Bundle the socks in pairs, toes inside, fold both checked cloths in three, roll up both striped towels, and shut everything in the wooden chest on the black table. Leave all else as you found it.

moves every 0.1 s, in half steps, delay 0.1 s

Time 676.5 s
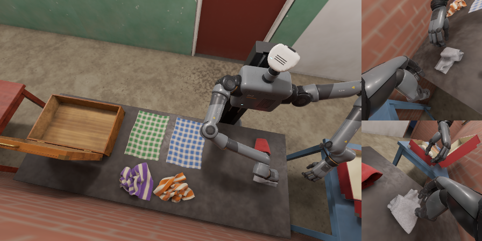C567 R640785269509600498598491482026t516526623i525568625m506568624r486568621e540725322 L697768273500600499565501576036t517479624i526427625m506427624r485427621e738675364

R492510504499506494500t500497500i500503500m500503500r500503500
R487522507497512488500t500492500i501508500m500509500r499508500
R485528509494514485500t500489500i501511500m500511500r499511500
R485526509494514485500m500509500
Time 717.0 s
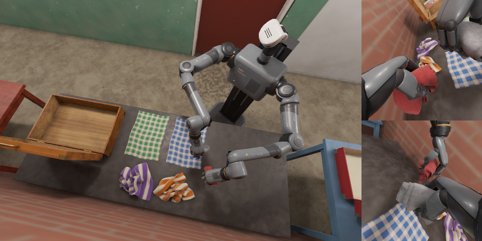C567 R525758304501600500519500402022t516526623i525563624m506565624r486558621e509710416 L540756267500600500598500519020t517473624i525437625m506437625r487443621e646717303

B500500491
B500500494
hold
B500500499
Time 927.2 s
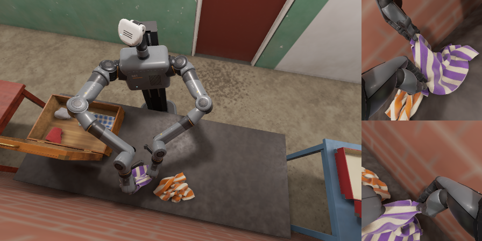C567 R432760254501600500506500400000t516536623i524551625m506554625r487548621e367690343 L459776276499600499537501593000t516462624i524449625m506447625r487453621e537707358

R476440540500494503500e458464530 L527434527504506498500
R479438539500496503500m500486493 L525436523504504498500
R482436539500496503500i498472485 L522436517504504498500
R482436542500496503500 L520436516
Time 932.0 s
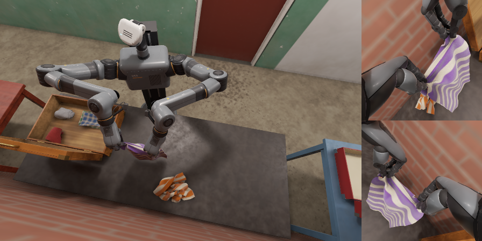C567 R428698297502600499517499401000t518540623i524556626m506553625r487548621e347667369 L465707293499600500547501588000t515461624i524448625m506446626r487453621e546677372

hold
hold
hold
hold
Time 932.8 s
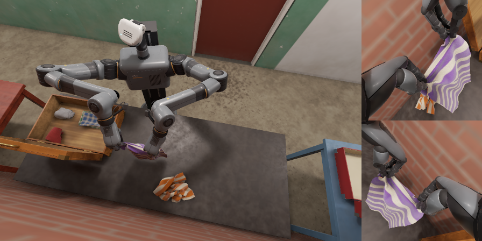C567 R428698297502600499517499401000t518540623i524556626m506553625r487548621e347667369 L465707293499600500547501588000t515461624i524448625m506446626r487453621e546677372

hold
hold
hold
hold
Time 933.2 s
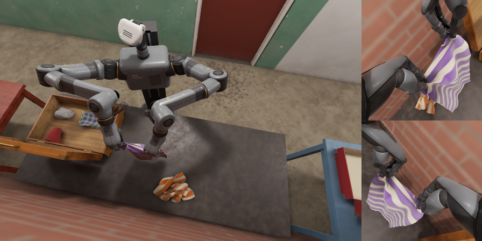C567 R428698297502600499517499401000t518540623i524556626m506553625r487548621e347667369 L465707293499600500547501588000t515461624i524448625m506446626r487453621e546677372

hold
hold
hold
R493498502502500504500 L509504495501498496500
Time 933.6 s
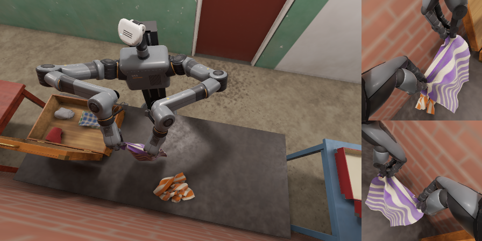C567 R428698297502600499517499401000t518540623i524556626m506553625r487548621e347667369 L465707293499600500547501588000t515461624i524448625m506446626r487453621e546677372

R500500503502498504500 L501500498
L502500497501498498500
Rm500487493
hold
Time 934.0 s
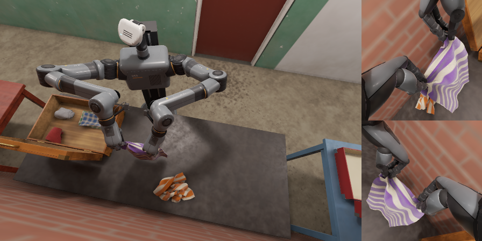C567 R429699297501600500518500402000t518540623i524555626m506553625r487548621e347667369 L464707293499600500548500588000t515461624i524448625m506446626r487453621e546677371

hold
hold
hold
hold
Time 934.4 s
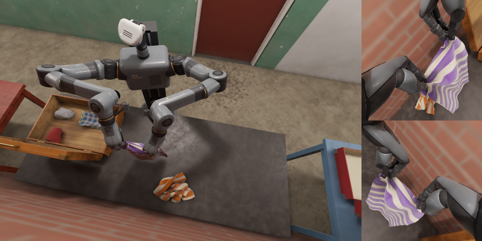C567 R429698297501600500518500402000t518540623i524555626m506553625r487548621e347667369 L464707293499600500548500588000t515461624i524448625m506446626r487453621e546677371

hold
hold
hold
hold
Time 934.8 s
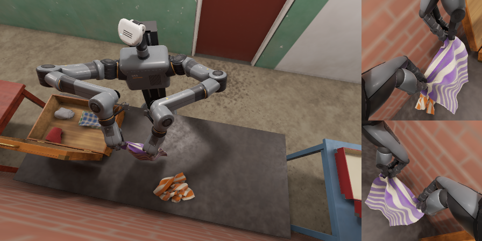C567 R429698297501600500518500402000t518540623i524555626m506553625r487548621e347667369 L464707293499600500548500588000t515461624i524448625m506446626r487453621e546677371

hold
hold
hold
hold
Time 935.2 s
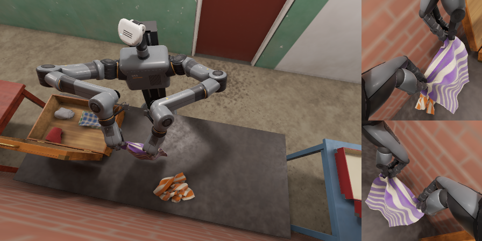C567 R429698297501600500518500402000t518540623i524555626m506553625r487548621e347667369 L464707293499600500548500588000t515461624i524448625m506446626r487453621e546677371

hold
hold
hold
hold
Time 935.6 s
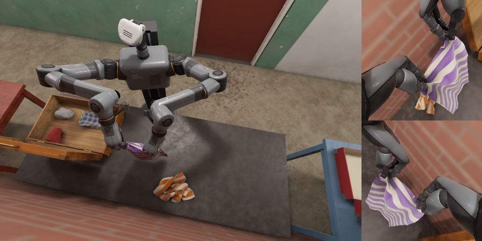C567 R429698297501600500518500402000t518540623i524555626m506553625r487548621e347667369 L464707293499600500548500588000t515461624i524448625m506446626r487453621e546677371

hold
hold
hold
hold
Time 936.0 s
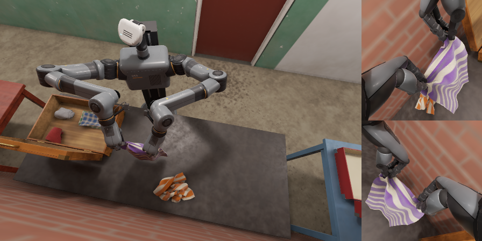C567 R429698297501600500518500402000t518540623i524555626m506553625r487548621e347667369 L464707293499600500548500588000t515461624i524448625m506446626r487453621e546677371

hold
R487488490492500504500 L500492484493498499500
R481478479483500505500e493496512 L493482474483498502500
R477474477481500505500 L486478469480498502500
R477474477482500503500 L486478469480498502500
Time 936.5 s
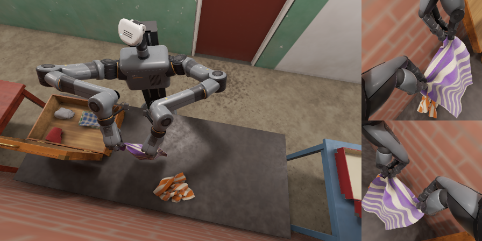C567 R427696294499600492518492402000t518540623i524555626m506553625r487548621e346667370 L462704290498600493548507587000t515461624i524448625m506446626r487453621e544677371

R477474474481500505500 L488476467480496502500
R477476474481500505500 L486478469480496502500
R479476475479500504500 L486478469480498502500
R479476475479500504500t505538478 L488480467478498503500
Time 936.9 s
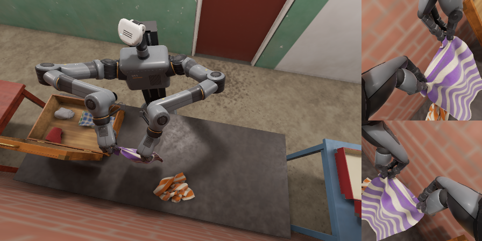C567 R423691288497597478518479404000t518540623i524555626m506553625r487548621e345668371 L458699283496598479547521586000t515461624i524448625m506446626r487453621e542677369

R477482471479500504500 L486486466478498503500e492502494
R476490469479502504500 L486494466479498504500e492506491
R475494467479502504500 L486496463479498504500e492510488
R475494467479500504500 L486500463479498504500
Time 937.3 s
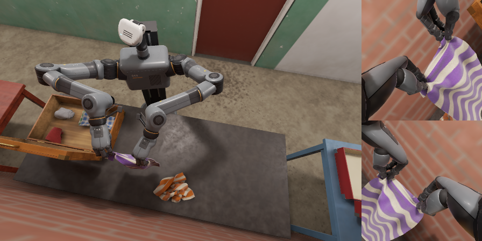C567 R419687282495593463519465408000t518540623i524555626m506553625r487548621e343670372 L454696277494593464546535582000t515461624i524448625m506446626r487453621e540678367

R475496467479500504500 L486498463478498503500
R475496467479500504500 L486498463478498503500
R475496467479500504500 L486498463479498504500
R478496470479502504500 L486498466479498504500
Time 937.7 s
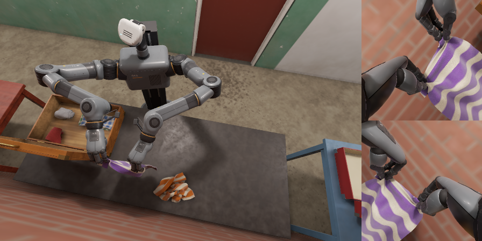C567 R415686274493586450520452415000t518541623i524555626m506553625r487548621e340673372 L450695269492586450545548575000t515461624i524448625m506445626r487453621e538682363

R485498480 L493500477
R491498493494500501500
hold
hold
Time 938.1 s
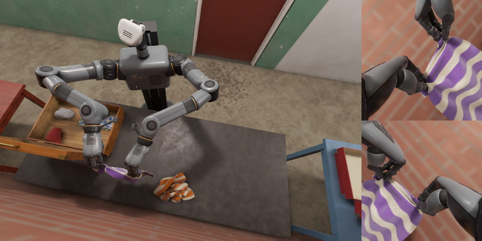C567 R413686270492582443521446419000t518541623i524555626m506553625r487548621e340674372 L448694265491582444545554572000t515461624i524448625m506445626r487453621e536683362

hold
hold
hold
R497498498 L508502493
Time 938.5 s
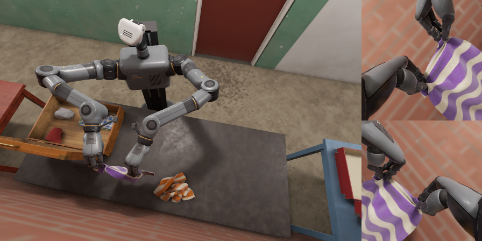C567 R413686271492582443521446419000t518541623i524555626m506553625r487548621e340674372 L448694265491582444545554571000t515461624i524448625m506445626r487453621e537684362

R501498496 L509500492 B498500499
R501498493 L509500489 B497500498
R499498492 L509500489 B495500496
R499496489 L508500486 B494500495
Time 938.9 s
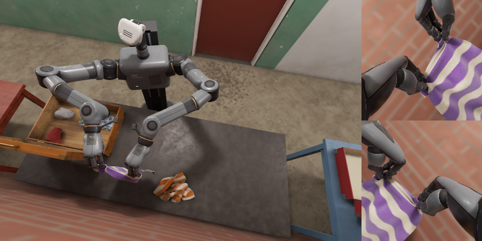C567 R413686270492582443520446419000t518541623i524555626m506553625r487548621e340674373 L448694265491582444545554571000t515461624i524448625m506445626r487453621e536684362

R501498486 L511502483500496500500 B493500494
R506498482 L516502480 B492500494
R510500477500498500500 L520502478500496500500 B490500493
R513498474e517492485 L523500475 B489500493
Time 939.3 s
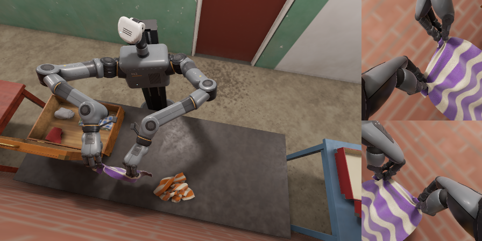C567 R411686271491582443519446418000t518541623i524555626m506553626r487548621e341674375 L446694265490582444545554571000t515461624i524448625m506445626r487453621e533684364

R514498476499498502500 L524500473500496500500 B488500492
R516496474499498502500 L525500471500494500500 B487500491
R515500468500498500500 L526502470e496496499 B486500490
R517498465500496500500 L528502468500496500500 B485500490
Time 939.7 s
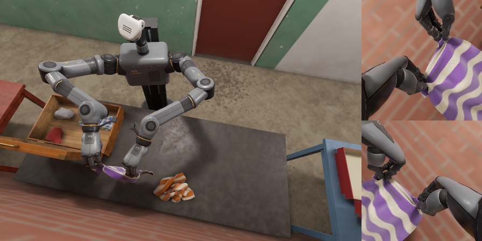C567 R411686271491582443519446418000t518541623i524555626m506553626r487548621e343673379 L445694265490582444546554571000t515461624i524448625m506445626r487453621e530684367

R520500465 L530502465500494500500 B485500489
R523498465500496500500 L531500464498494499500 B484500489
R524498463500496500500 L533500465498494499500 B484500489
R524500460499496502500 L536502465500494500500 B483500489
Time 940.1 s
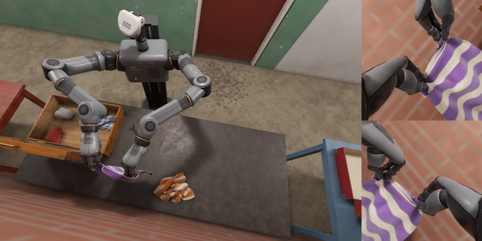C567 R410686271491582444519446418000t518541623i524555626m506553626r487548621e347673383 L444694265490582444546554570000t515461624i524448625m506445626r487453621e526685370

R525500461499496502500 L536502465499494502500 B483500488
R525500461500496500500 L534500463500494500500 B483500488
R524498460500496500500e536498475 L534500463500494500500 B483500488
R524500460e536500475 L534502463500494500500 B483500488
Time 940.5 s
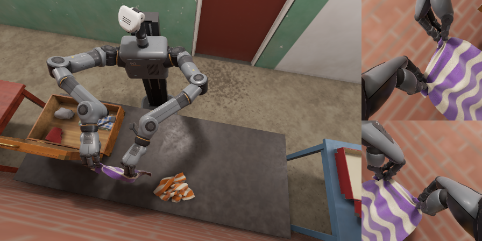C567 R409686271491582444519446418000t518541623i524555626m506553626r487548621e351673387 L444694265489582444546554570000t515461624i524448625m506445626r487453621e521685374

R527498463499496502500e536502475 L536502465500494500500 B483500488
R527500463500496500500e536504475 L536500465500492500500 B484500489
R526500464500496500500e537504476 L537502466 B485500489
R526500464498496499500 L536502467498494499500 B485500489
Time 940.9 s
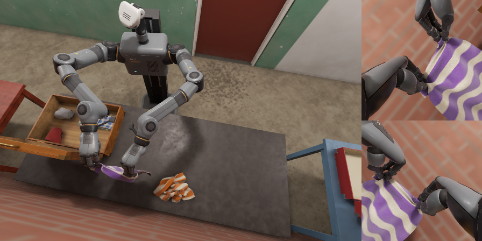C567 R409686271491582444519446418000t518541623i524555626m506553626r487548621e357674391 L443694265489582444546554571000t515461624i524448625m506445626r487453621e517686378

R525500466497496500500 L535502466500494500500 B485500490
R522500469499496502500 L534500471500494500500 B487500491
R522500469 L532500472500494500500 B488500491
R521500471500498500500 L531502474500494500500 B489500492
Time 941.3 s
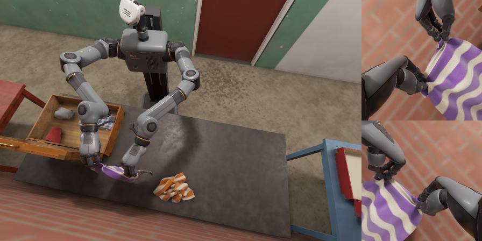C567 R409686271491582444519446418000t518541623i524555626m506553625r487548621e363675395 L444694265489582444546554570000t515461624i524448625m506445626r487453621e512686381

R518500474500496500500 L530504475500494500500 B489500493
R517498478 L526502480 B490500494
R516498482499498502500 L526500483498496499500 B492500494
R514498486 L524500486 B494500495
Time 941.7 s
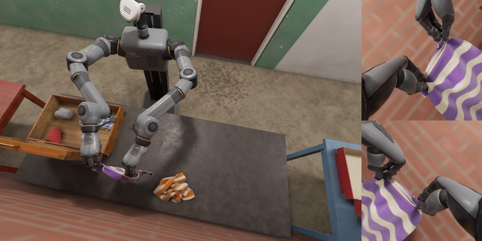C567 R410686271491582444519446418000t518541623i524555626m506553625r487548621e369677397 L445694265489582444546554571000t515461624i524448625m506445626r487453621e510687383

R511500486500498500500 L521502486500496500500 B495500497
R510502487 L518502487 B496500498
R508500493 L517500491500496500500 B497500499
R505498497 L514500496
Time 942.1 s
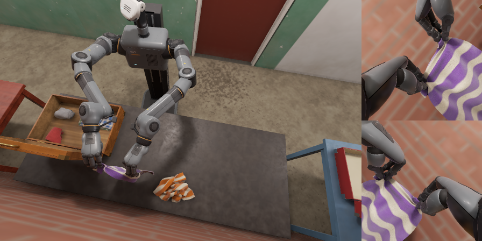C567 R411686271491582444520446418000t518541623i524555626m506553625r487548621e373678398 L446694265490582444545554571000t515461624i524448625m506445626r487453621e509687384

R501498498499500502500 L511502499
L510502497
R498502499500500500500
hold
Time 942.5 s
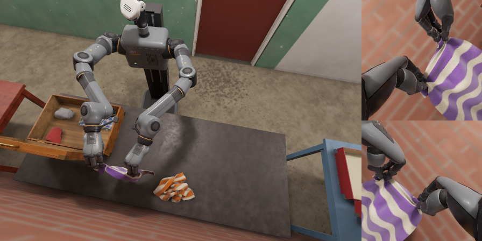C567 R412686271491582443520446419000t518541623i524555626m506553625r487548621e374678398 L447694265490582443545554571000t515461624i524448625m506445626r487453621e510687384

hold
R496498502 L506500499500498500500
hold
hold
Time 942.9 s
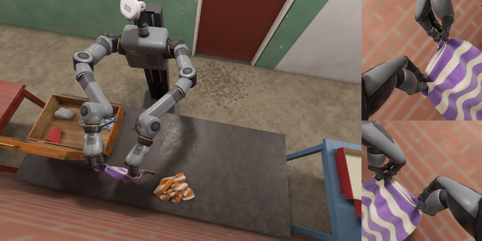C567 R413686271492582443520446419000t518541623i524555626m506553625r487548621e374678398 L447694265490582443545554571000t515461624i524448625m506445626r487453621e510687384

R500500500500500500500 L500500500500500500500
hold
hold
hold
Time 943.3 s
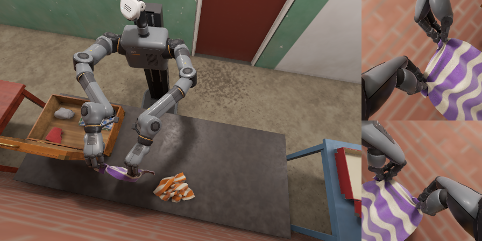C567 R413686271492582443520446419000t518541623i524555626m506553625r487548621e374678398 L447694265490582443545554571000t515461624i524448625m506445626r487453621e510687385

hold
hold
hold
hold
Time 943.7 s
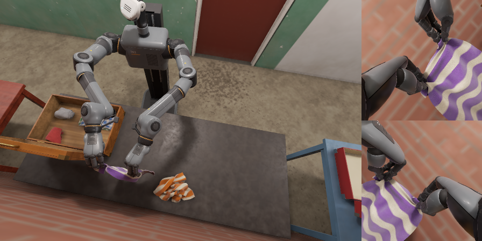C567 R413686271492582443520446419000t518541623i524555626m506553625r487548621e374678398 L447694265490582443545554571000t515461624i524448625m506445626r487453621e510687385

hold
hold
hold
hold
hold
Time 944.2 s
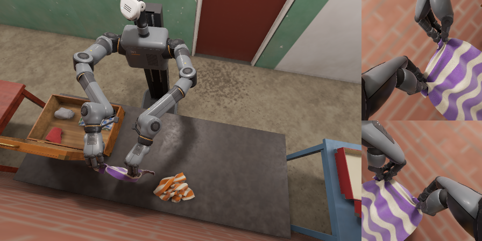C567 R413686271492582443520446419000t518541623i524555626m506553625r487548621e374678398 L447694265490582443545554571000t515461624i524448625m506445626r487453621e510687384

hold
R499510502502500501500 L502512501
R499522504503500500500 L503524502503498500500
R499528502503500500500 L504530501
R497528500503500500500 L503530502504498498500
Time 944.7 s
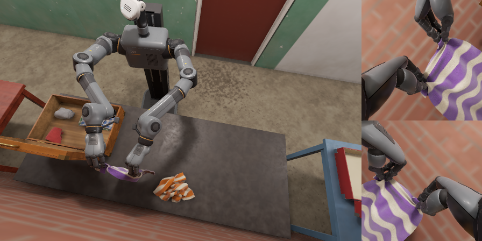C567 R413690271492583444520447418000t518541623i524555626m506553625r487548621e372680398 L448698266491583444544554572000t515461624i524448625m506445626r487453621e511689384

R498528503504500501500 L503530502
R498528506 L503530505503498500500
R501528518503500500500 L505530517506500499500
R502530532504500498500 L508532529
